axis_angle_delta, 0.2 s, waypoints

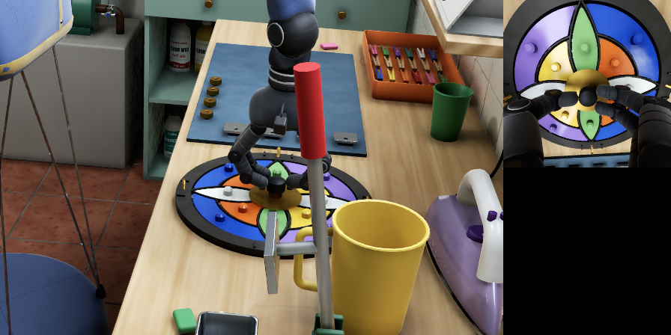R 730 -395 876, -1 0 -100, -100 1 1, 26, tips 0 -25 158, 15 23 159, -15 24 159. Base. Camera 869 -1579 1522, -14 88 -46, 98 19 7

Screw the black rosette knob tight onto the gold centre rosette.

position: -0.1 0.0 0.0; rotation: 0.00 -0.01 1.00 24.0; thumb: 0.0 0.1 0.0; index: 0.0 0.1 0.1; middle: 0.0 0.1 0.0
base: 0.0 0.0 0.0
